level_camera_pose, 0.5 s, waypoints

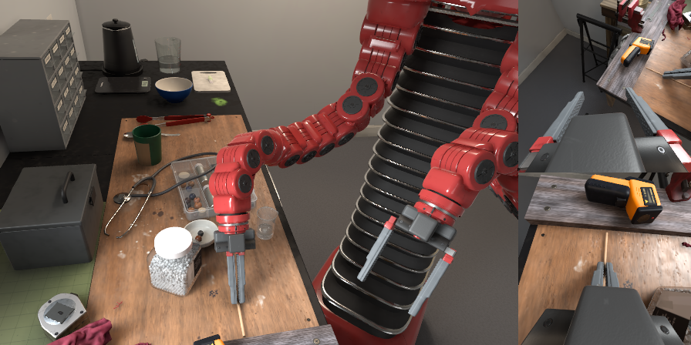R 2 654 473, 12 80 -59, -98 0 -19, 4. L 247 490 379, -44 77 -47, -73 0 68, 80. Camera 1489, 4 58 81, 100 -7 0
R501663368512580441402500481004 L562623345456577453427500568080

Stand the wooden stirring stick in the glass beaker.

R502646370510570430401498485000 L561623345
